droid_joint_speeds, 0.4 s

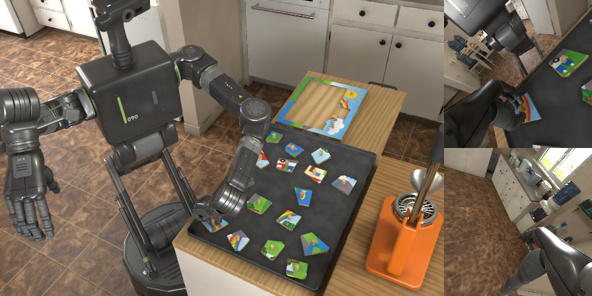R joints 124 46 -80 75 -106 104 -136, 531 -352 459, 0 0 -100, 92 -39 0, 96, tips 15 -12 123, 21 106 124, 4 106 125, -13 107 122, -28 104 102. L joints 81 12 -91 63 116 -97 -114, 438 36 33, 0 0 -100, 96 27 0, 14, tips 15 -32 124, 24 -62 125, 7 -59 126, -10 -40 66, -22 -39 60. Torso joints 298. Base. Camera 1195 -278 1102, -66 32 -68, 51 86 -8

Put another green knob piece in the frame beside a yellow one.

[0.00, 0.00, 0.00, 0.00, 0.00, 0.00, 0.00, 0.00, 0.000, 0.000, 0.000, 0.000, 0.000, 0.000, 0.000, 0.000, 0.000, 0.000, 0.000, 0.000, 0.000, 0.000, 0.000, -0.01, 0.00, 0.00, -0.01, -0.01, 0.01, 0.00, 0.98, 0.000, -0.009, 0.000, 0.000, 0.015, 0.000, -0.001, 0.011, -0.001, 0.000, 0.000, 0.000, 0.000, 0.000, 0.000, 0.000, 0.000, 0.000, 0.000]
